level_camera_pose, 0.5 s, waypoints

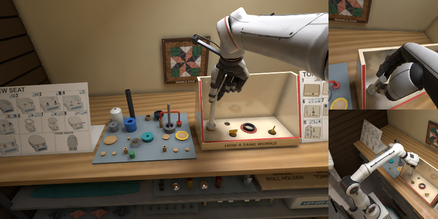R 185 330 587, -23 97 5, 62 10 78, 16, tips 21 48 176, 34 84 178, 9 88 178, -14 57 94, -30 56 84. Base. Camera 531, -3 54 84, 100 5 0
R546582397477597505562510578016t500500500i500500500m500500500r500500500l500500500 B500500500

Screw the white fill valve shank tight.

R546583397488597519599510509000t500508498i500497499m499496499r500500495l501500496
